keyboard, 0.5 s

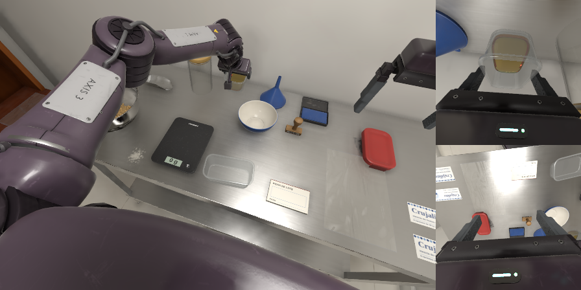R 332 268 248, 0 100 0, -94 0 34, 110. L 79 500 685, 21 79 58, -94 1 33, 90. Camera 1511, 0 84 55, 100 0 0

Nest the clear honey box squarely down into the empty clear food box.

R> d61 f3 s44 i6 l8 L> a8 r32 s56 e8 x6
